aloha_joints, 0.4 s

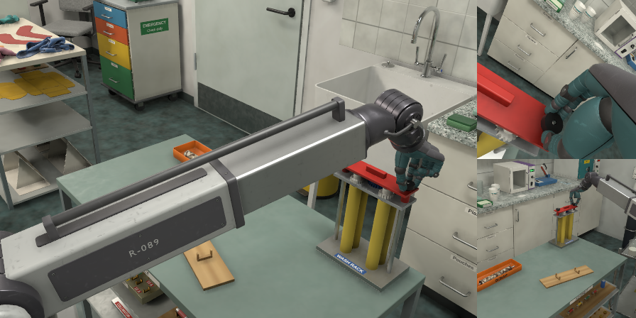R joints -3 101 229 6 -64 -9, 853 78 271, 1 1 -100, 98 19 1, 18, tips 13 30 121, 24 62 123, 7 64 123, -8 30 74, -17 31 65. Torso joints 686. Base. Camera 146 -568 818, 37 79 -49, 91 -41 2
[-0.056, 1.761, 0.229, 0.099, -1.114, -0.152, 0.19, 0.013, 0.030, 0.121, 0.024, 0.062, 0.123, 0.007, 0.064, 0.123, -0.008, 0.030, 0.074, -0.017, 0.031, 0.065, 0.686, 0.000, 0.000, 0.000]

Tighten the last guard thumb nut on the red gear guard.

[-0.102, 1.763, 0.226, -0.127, -1.120, 0.215, 0.03, 0.021, 0.062, 0.106, 0.021, 0.046, 0.118, 0.005, 0.045, 0.114, -0.008, 0.029, 0.069, -0.016, 0.030, 0.059, 0.687, 0.000, 0.000, 0.000]
